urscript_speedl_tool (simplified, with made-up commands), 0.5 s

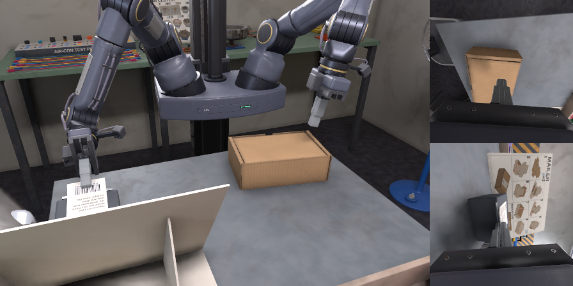R -273 410 588, 31 26 -91, 9 -97 -25, 0. L 243 349 765, -23 97 -9, 18 -5 -98, 0. Base. Camera 495, 0 47 88, 100 1 0

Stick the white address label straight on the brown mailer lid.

right: speedl(in_tool([0.069, 0.107, -0.090, 0.04, -0.02, 0.02]), a=5)
right: rq_move(255)
left: speedl(in_tool([0.000, 0.000, 0.000, 0.00, 0.00, 0.00]), a=5)
left: rq_move(255)
set_base([0.000, 0.000, 0.000])
